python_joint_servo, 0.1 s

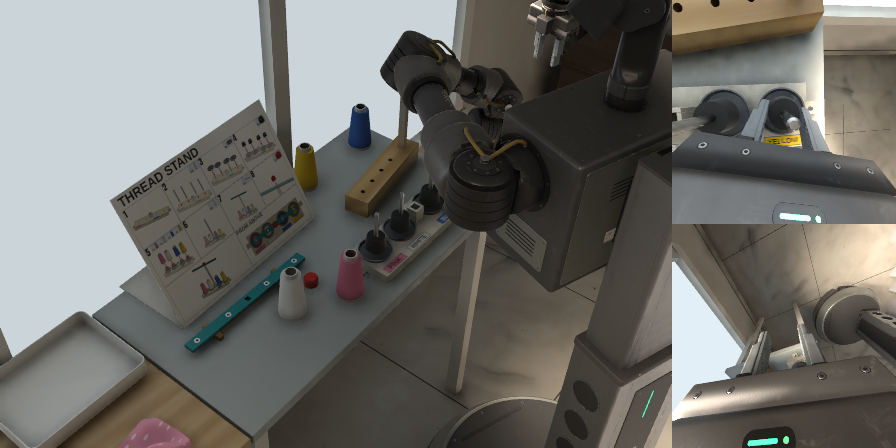R joints 120 37 -127 96 -69 21 -135, 549 -340 254, 0 0 -100, -99 -17 0, 38. L joints 91 -15 -120 91 -69 -23 23, 496 -48 66, 43 3 -90, 8 -100 0, 41. Torso joints 733. Camera -676 965 1309, 63 -38 -68, -51 -86 0
right.servo_j([2.091, 0.651, -2.219, 1.681, -1.212, 0.368, -2.350])
right.gripper.move(0.038)
left.servo_j([1.589, -0.267, -2.100, 1.586, -1.198, -0.401, 0.394])
left.gripper.move(0.041)
torso.move(0.733)

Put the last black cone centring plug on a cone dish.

right.servo_j([2.090, 0.649, -2.220, 1.677, -1.212, 0.370, -2.353])
left.servo_j([1.583, -0.266, -2.104, 1.580, -1.192, -0.403, 0.388])
left.gripper.move(0.036)
